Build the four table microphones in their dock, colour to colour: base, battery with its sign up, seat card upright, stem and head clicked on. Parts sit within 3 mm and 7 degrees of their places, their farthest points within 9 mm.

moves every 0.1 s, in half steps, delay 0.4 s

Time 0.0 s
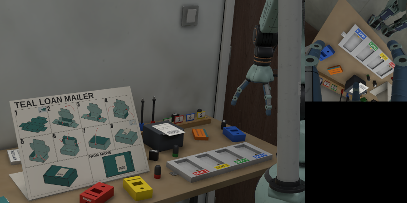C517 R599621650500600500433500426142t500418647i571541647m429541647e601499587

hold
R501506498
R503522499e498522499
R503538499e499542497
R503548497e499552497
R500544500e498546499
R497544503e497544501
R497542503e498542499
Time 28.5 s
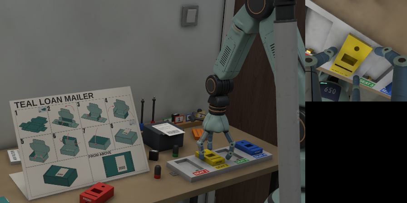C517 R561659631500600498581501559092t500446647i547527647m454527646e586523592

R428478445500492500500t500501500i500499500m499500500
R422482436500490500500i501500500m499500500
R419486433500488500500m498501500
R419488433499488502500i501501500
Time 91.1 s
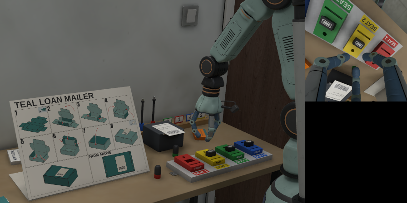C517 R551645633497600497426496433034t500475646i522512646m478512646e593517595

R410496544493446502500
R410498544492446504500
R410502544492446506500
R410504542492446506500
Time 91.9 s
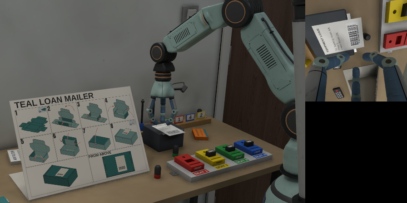C517 R510641653504599486504486401035t500474646i522512646m478512646e565540616

R456538500496480505500
R470544494499488504500
R485542495499494502500
R495534496
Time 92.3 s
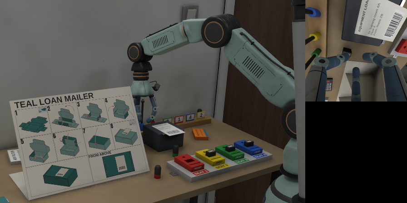C517 R494644659507598481536480409035t500474646i522512646m478512646e555554622

R500516500
R500506500
hold
hold
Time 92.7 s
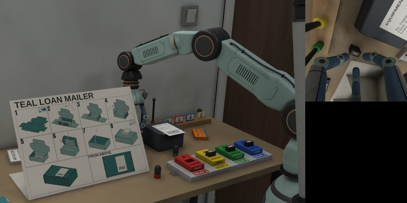C517 R486654658507598480547479414035t500474646i522512646m478512646e549565624

R503486503
R506470506502498501500
R510446509504498501500
R513428513508500503500
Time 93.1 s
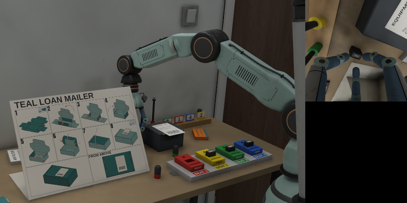C517 R486655658507598480547479414035t500474646i522512646m478512646e549565624

R516420514509500503500
R518424510509500503500
R517444506506500502500
R520466496504500501500
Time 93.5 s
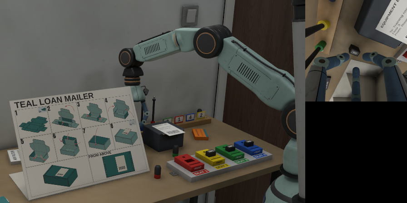C517 R488645660505598483548483414035t500474646i522512646m478512646e552558622

R530488480506500502500
R542500463508498503500
R555510447510498501500
R565520437512500502500
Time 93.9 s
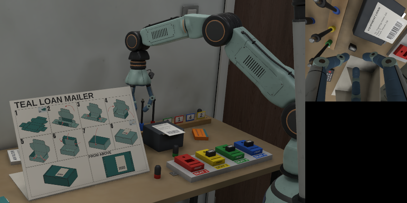C517 R493632661503599489548488413035t500474646i522512646m478512646e558548619

R565522437509500503500
R559522442508500503500
R543518457
R528512473
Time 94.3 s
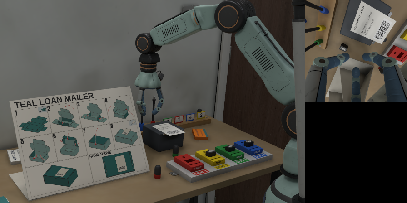C517 R504634651501600496548496413035t500474646i522512646m478512646e568535610

R513506487500498500500
hold
hold
hold
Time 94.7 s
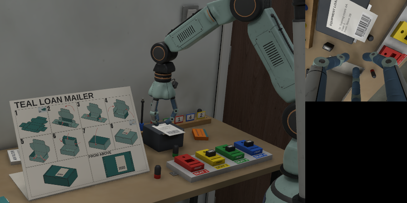C517 R514638642500600500548500412035t500474646i522512646m478512646e575528604

hold
hold
B498495500
B494487500
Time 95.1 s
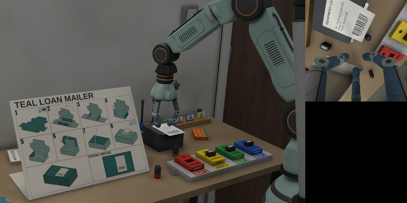C517 R514638641500600500549500413035t500474646i522512646m478512646e575527603

B490479500
R504500501 B488476500
B490479500
B494487500
hold
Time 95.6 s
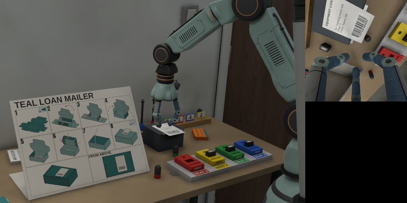C517 R516639642500600500549500413035t500474646i522512646m478512646e577527605

hold
hold
hold
hold
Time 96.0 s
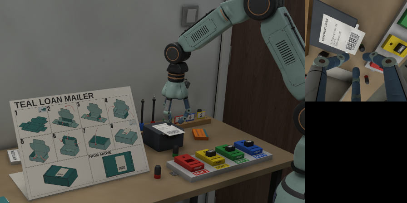C517 R525639648500600500549500413035t500474646i522512646m478512646e585527610

hold
R500500500
hold
hold
